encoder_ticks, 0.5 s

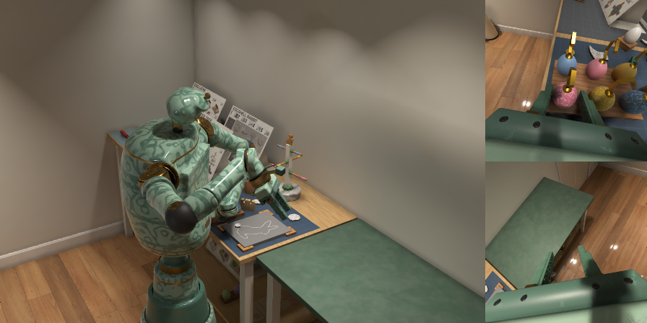R joints 108 59 -80 123 109 -107 98, 486 -254 468, 61 -1 -80, -2 -100 -1, 46. L joints 50 51 -121 119 100 -119 78, 65 356 37, -52 58 -63, 77 64 -3, 49. Torso joints 403. Base. Camera 696 -1762 1368, -20 88 -43, 97 23 0
3280,2722,1141,3444,3287,827,3163,46,2616,2623,673,3397,3182,697,2941,49,403,0,0,2048

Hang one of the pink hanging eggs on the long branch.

3280,2722,1141,3444,3286,827,3163,46,2615,2623,673,3395,3184,699,2938,40,403,0,0,2048
